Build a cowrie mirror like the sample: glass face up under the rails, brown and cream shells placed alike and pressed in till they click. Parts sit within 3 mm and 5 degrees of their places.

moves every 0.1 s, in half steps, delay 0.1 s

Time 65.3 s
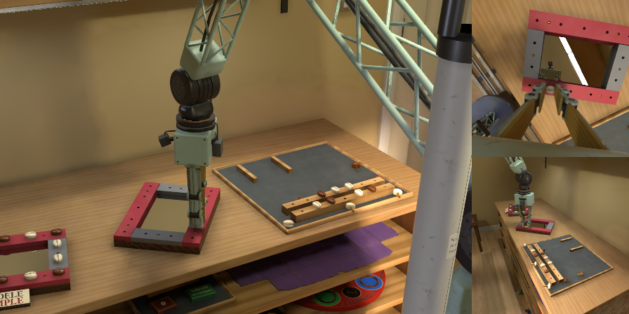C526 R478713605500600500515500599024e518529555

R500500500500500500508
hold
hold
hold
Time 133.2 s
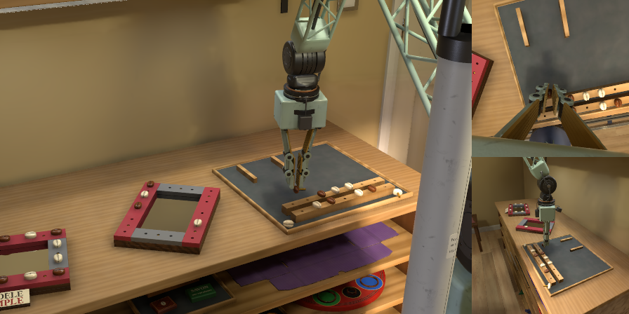C526 R538707649499600504599500516010e559530578

R446542520
R478544508505500503500
R494534502504500505500
R500524500
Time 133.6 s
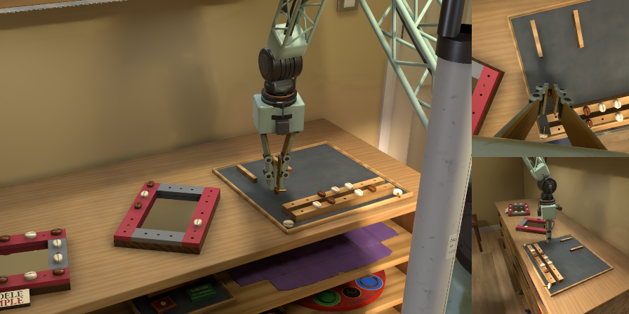C526 R528715652499600508599499515010e553536580

hold
hold
R500500500
hold
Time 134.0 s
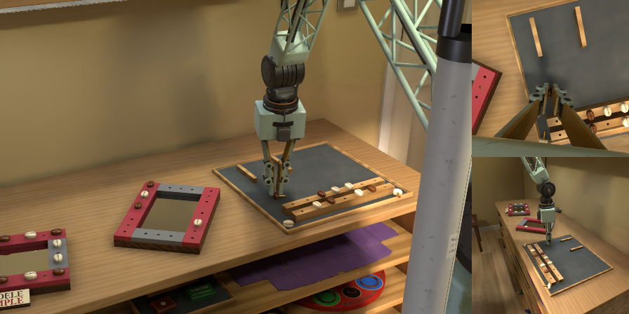C526 R528717652498600509599500515010e553536581

R500502500500500500512
R500500500
hold
hold
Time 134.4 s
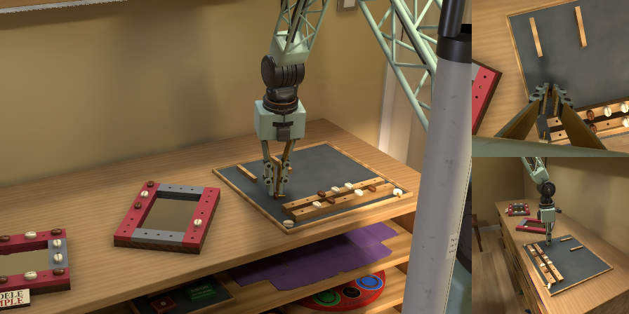C526 R528717652498600509599500515021e553536581

R500498500
R500486500
R502476499500500500507
R502474493494500500500
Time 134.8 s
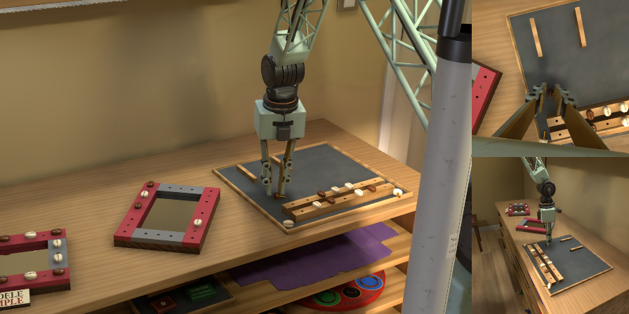C526 R528715652498600509599500515025e553534580

R500482487487500498505
R500492487486500499500
R500498487489494499500
R502500493493466498500
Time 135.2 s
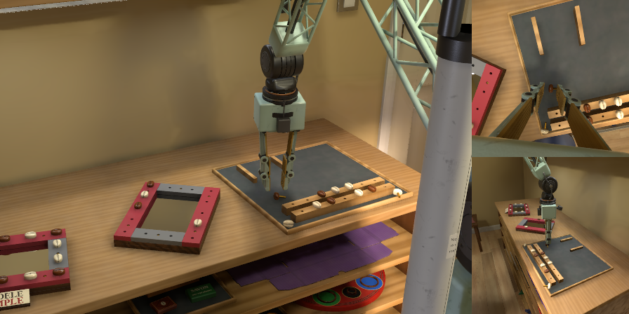C526 R528712650499600502599500516035e554534580

R500500497497436500500
R498500501500420500500
R498500501500420500500
R498500501500418500500
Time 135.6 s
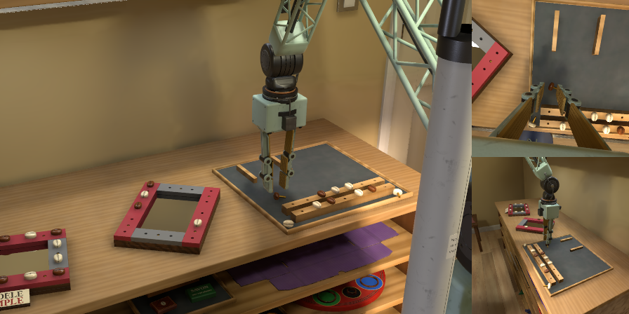C526 R529712649500600500582500558035e554535580

R500500500500418500500
R500500500500418500500
R500500500500418500500
R500500500500418500500
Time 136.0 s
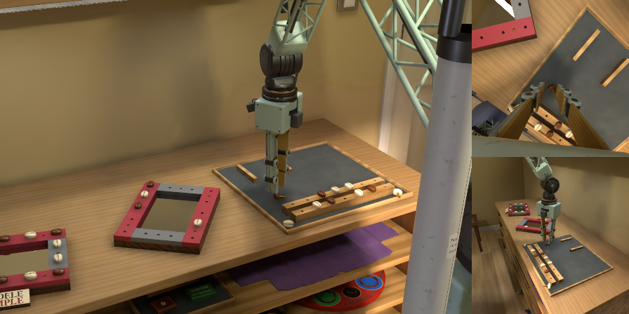C526 R528712649500600500535500594035e553535580

R500500500500418500500
R500500500500438500500
hold
R500500500501494502500
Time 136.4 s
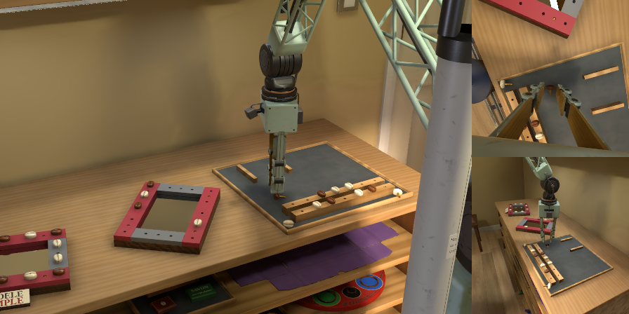C526 R528712649500600500485500599035e553535580

R500500500
hold
hold
hold
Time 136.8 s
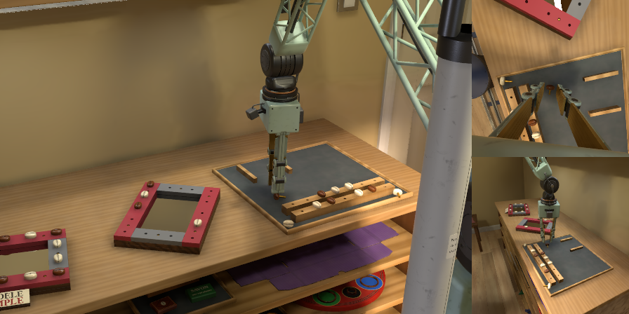C526 R528712649499600500485500599035e554535580

R500512500
R501524502
R501528502
R500520500
R500518500
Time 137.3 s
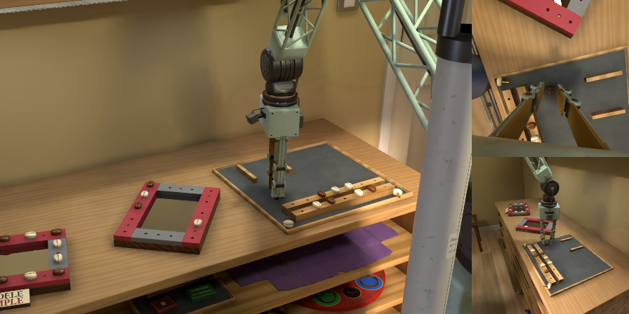C526 R529716650500600500485500599035e553538582

R500518500
R500512500
hold
hold
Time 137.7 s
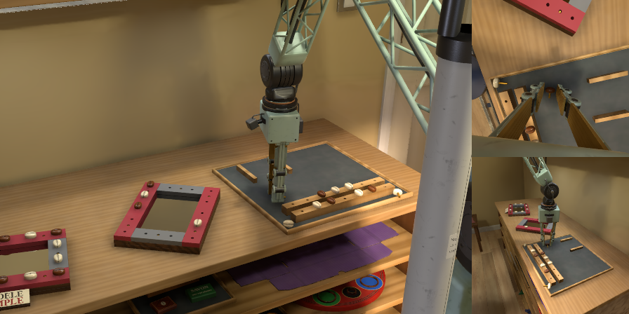C526 R529719649499600500485500599035e553540583

R500498500500500500488
hold
hold
hold
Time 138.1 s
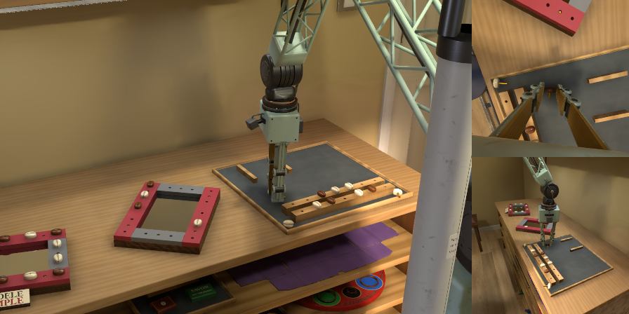C526 R529719649499600500485500599025e553539583

hold
R500500500500500500496
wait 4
R500482500
R497462500
R490444495
